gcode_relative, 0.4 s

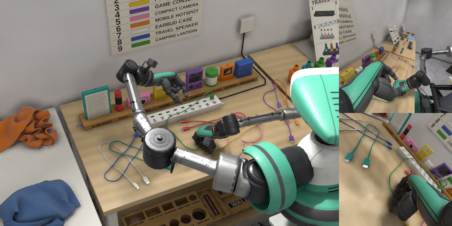R 488 155 -4, 0 0 -100, 94 33 0, 6, tips 17 31 107, 18 62 107, 6 44 74, -10 40 66, -22 39 60. L 521 236 263, -60 -42 -68, -57 82 -1, 11, tips 15 -29 124, 15 -66 125, 6 -44 74, -10 -40 66, -21 -39 59. Base. Camera -598 793 1324, 67 -31 -67, -41 -91 1

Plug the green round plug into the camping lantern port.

T1 G91 G1 X-0.3 Y0.7 Z-1.2 A0.0 B0.0 C0.0 S0.5
T1 M100 (thumb) 0.1 5.2 -0.4
T1 M100 (index) 0.6 -4.8 0.4
T2 G91 G1 X0.0 Y0.0 Z0.0 A0.0 B0.0 C0.0 S11.2
